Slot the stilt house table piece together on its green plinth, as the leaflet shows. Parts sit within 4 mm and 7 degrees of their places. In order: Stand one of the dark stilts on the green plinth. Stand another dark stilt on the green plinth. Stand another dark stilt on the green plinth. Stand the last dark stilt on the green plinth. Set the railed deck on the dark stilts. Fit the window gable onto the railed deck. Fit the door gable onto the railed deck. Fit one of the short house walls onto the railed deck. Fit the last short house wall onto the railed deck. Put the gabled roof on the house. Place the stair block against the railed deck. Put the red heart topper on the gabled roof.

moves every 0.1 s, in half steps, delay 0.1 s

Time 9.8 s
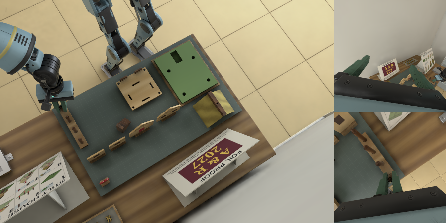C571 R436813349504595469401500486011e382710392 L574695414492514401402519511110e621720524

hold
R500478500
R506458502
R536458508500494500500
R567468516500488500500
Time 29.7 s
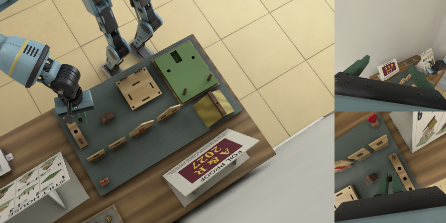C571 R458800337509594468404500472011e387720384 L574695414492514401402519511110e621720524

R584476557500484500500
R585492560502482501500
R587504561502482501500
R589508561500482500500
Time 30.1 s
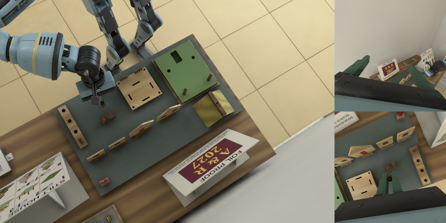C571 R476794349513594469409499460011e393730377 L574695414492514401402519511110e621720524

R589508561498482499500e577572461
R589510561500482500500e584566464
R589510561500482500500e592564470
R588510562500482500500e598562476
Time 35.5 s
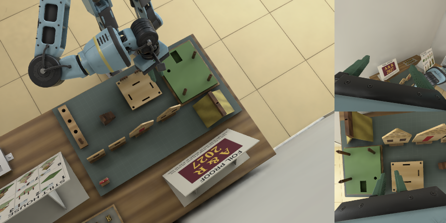C571 R517797374522594473424499435024e433759364 L574695414492514401402519511110e621721524

R416496436500516500500
R416496436500518500500
R417494434500518500500
R417496434500518500500
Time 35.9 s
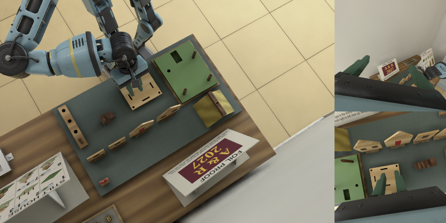C571 R499796360519594470416499446024e412747368 L574695414492514401402519511110e621720524

R417498434500518500500
R417500437500516500500
R416502436500516500500
R417504434500518500500
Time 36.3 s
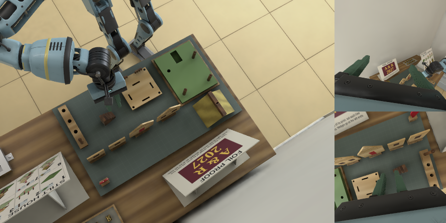C571 R480796346515594469410500457024e396734375 L574695414492514401402519511110e621720524

R418508435500518500500
R417512437500516500500
R426514445500514500510
R446516459500512500500
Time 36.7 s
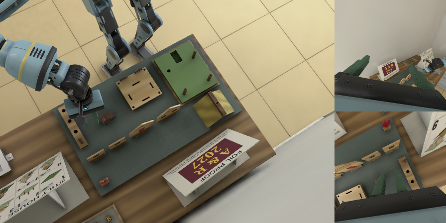C571 R460798330510594467405500470024e388722382 L575695414492514401402519511110e621720524

R465516473500508500500
R482510485
R491504491
hold
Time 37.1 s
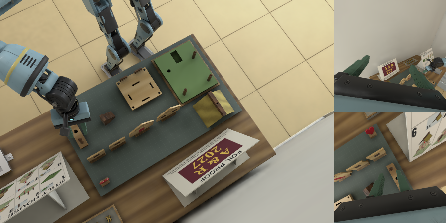C571 R454801325509594467403500475034e388721382 L575695414492514401402519511110e621720524

hold
hold
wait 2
R503524492
R506548485
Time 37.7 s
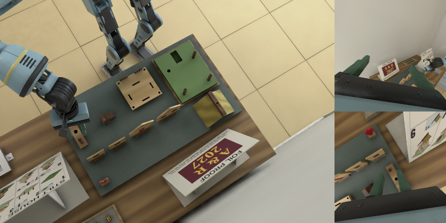C571 R453801325509594467403500475034e388721382 L574695414492514401402519511110e621720524

R505558482
R503548482
R502528490
hold
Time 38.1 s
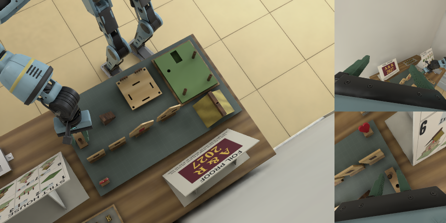C571 R454812321509594467403500475034e391728379 L575695414492514401402519511110e621720524

R500500500
R500500500500502500466
hold
hold
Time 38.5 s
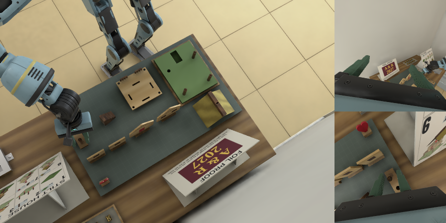C571 R454813321509594467403500475027e391729379 L574695414492514401402519511110e621720524

hold
hold
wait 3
R500478500
R503456502500498500500
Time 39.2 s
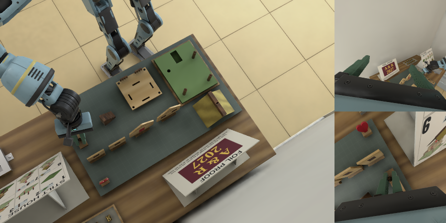C571 R454813321509594467403500475011e391728379 L574695414492514401402519511110e621720524

R521448519500494500500
R543450540500490500500
R559450552499488502500
R567454557500486500500
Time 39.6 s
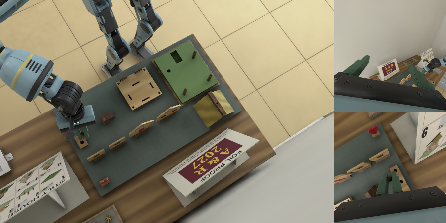C571 R459803325510594467404500471011e390726380 L574695414492514401402519511110e621720524

R574466565500484500500
R576478569500484500500
R578494570500482500500
R578506570500482500500e542552471
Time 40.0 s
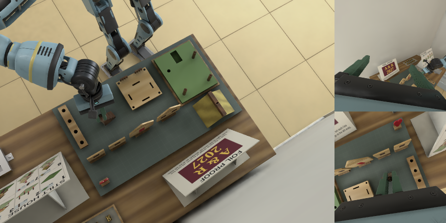C571 R475795339513594467408500461011e394730377 L574695414492514401402519511110e621720524

R579510568500482500500e552552468
R579512568500482500500
R578512570500484500500
R578512570500484500500
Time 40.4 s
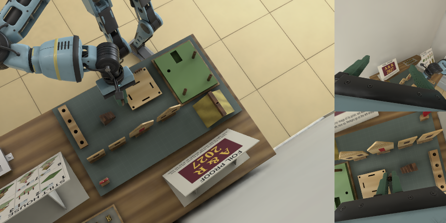C571 R494797356518593469415499447011e409746369 L574695414492514401402519511110e621721523

R578512570500482500500
R578512570500482500500
R580512571500482500500e593548490
R578514570500484500500e595542494
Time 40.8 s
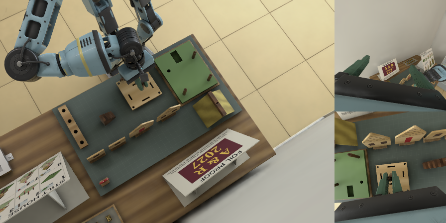C571 R509799369521593472422499438011e423756366 L574695414492514401402519511110e621720523

R576516569500484500500
R573518566500484500500
R558516553501486498500
R540516538501490498500
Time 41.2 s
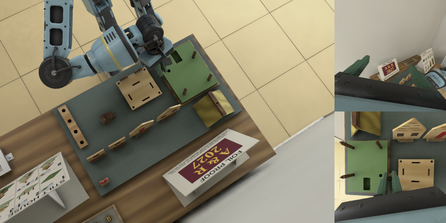C571 R526802384524593474430499429011e444765366 L575695414492514401402519511110e621720524

R522514521
R509512509500498500500
R503508502
R500504500
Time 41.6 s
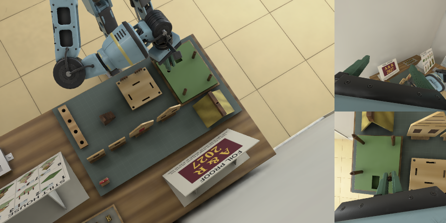C571 R532805390526593476433499426011e450769368 L574695414492514401402519511110e621720524

R500502500
hold
hold
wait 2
R500506500
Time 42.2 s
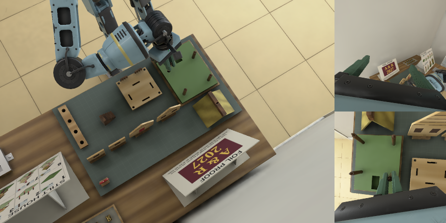C571 R532806390526593476433499425011e450769368 L574695414492514401402519511110e621720524

R500512500500502500500
R500512500
R500508500
R500508500
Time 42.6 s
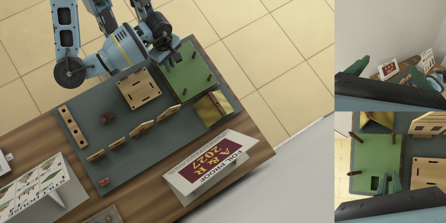C571 R532808390526593475433499426011e450770368 L575695414492514401402519511110e621720524

R498510499
R498514499
R500516500
R500512500
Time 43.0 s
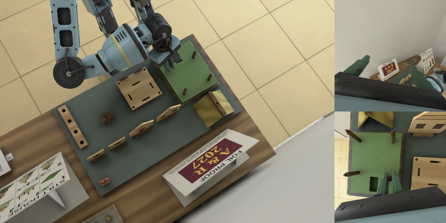C571 R532810390526593475433499426011e449771369 L574695414492514401402519511110e621720524

hold
hold
R500502500500500500513
hold
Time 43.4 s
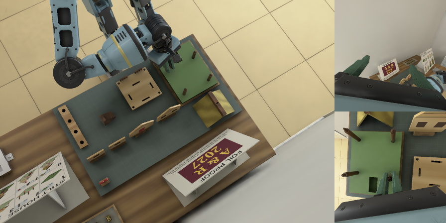C571 R532811390526593475433499426011e449771369 L574695414492514401402519511110e621720524

hold
hold
R500484500
R500456500e511478488
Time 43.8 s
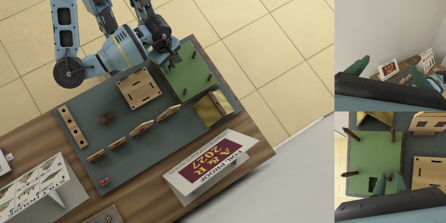C571 R532811390526593475433499426024e449771369 L574695414492514401402519511110e621720524

R494442498500494500500
R483450496500486500500
R472470495500476500500
R464488492502468501500
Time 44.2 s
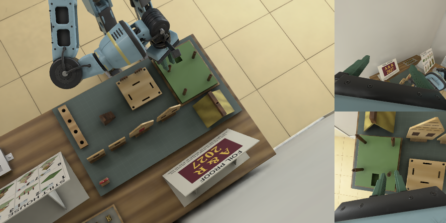C571 R530800389528593477438499421024e448766366 L575695414492514401402519511110e621720524

R458500490502464501500
R458506490502464501500
R457506492502464501500
R457506492502464501500
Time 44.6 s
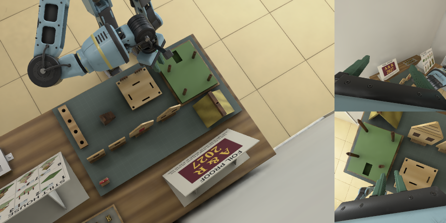C571 R521801387532594486462499408024e434760365 L574695414492514401402519511110e621721524

R455506490502464501500
R456504489500464500500
R458504490500464500500
R457506492500464503500
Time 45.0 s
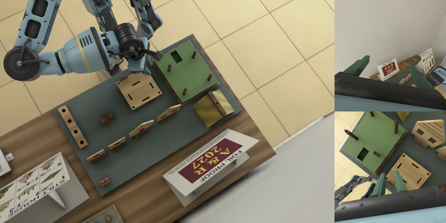C571 R511802385534594496488499401024e419753366 L574695414492514401402519511110e621720524

R455508490500464503500
R456508489499464502500
R456508489500464500500
R455510490502464501500
